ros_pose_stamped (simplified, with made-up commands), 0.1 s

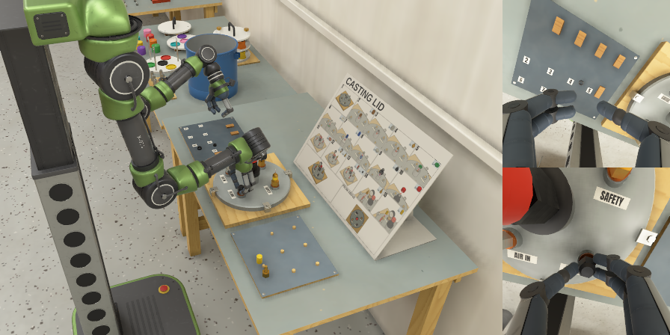R 441 -61 895, 0 0 -100, 37 -93 0, 18, tips 0 -18 145, 12 18 147, -12 16 146. L 487 302 972, 0 0 -100, 38 -92 0, 26, tips 0 22 129, 12 -21 131, -12 -21 131. Base. Camera -10 -1317 1987, 29 74 -60, 93 -36 1
right_pose: {position: {x: 0.4412, y: -0.0611, z: 0.8947}, orientation: {x: 0.982, y: 0.191, z: 0.002, w: 0.000}}
right_gripper: {position: 0.0182}
right_thumb: {thumb_x: 0.0000, thumb_y: -0.0181, thumb_z: 0.1451}
right_index: {index_x: 0.0115, index_y: 0.0184, index_z: 0.1466}
right_middle: {middle_x: -0.0115, middle_y: 0.0161, middle_z: 0.1462}
left_pose: {position: {x: 0.4868, y: 0.3019, z: 0.9720}, orientation: {x: 0.981, y: 0.194, z: 0.001, w: 0.000}}
left_gripper: {position: 0.0261}
left_thumb: {thumb_x: 0.0000, thumb_y: 0.0224, thumb_z: 0.1291}
left_index: {index_x: 0.0115, index_y: -0.0207, index_z: 0.1307}
left_middle: {middle_x: -0.0115, middle_y: -0.0209, middle_z: 0.1306}
base: {forward: 0.0000, left: 0.0000, turn_left: 0.000}

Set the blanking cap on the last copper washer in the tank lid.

right_pose: {position: {x: 0.4420, y: -0.0610, z: 0.8934}, orientation: {x: 0.982, y: 0.191, z: 0.002, w: 0.000}}
right_gripper: {position: 0.0251}
right_thumb: {thumb_x: 0.0000, thumb_y: -0.0222, thumb_z: 0.1450}
right_index: {index_x: 0.0115, index_y: 0.0219, index_z: 0.1465}
right_middle: {middle_x: -0.0115, middle_y: 0.0201, middle_z: 0.1462}
left_pose: {position: {x: 0.4875, y: 0.3021, z: 0.9717}, orientation: {x: 0.981, y: 0.194, z: 0.001, w: 0.000}}
left_thumb: {thumb_x: 0.0000, thumb_y: 0.0217, thumb_z: 0.1290}
left_index: {index_x: 0.0115, index_y: -0.0202, index_z: 0.1306}
left_middle: {middle_x: -0.0115, middle_y: -0.0210, middle_z: 0.1306}
base: {forward: -0.0002, left: 0.0001, turn_left: 0.000}
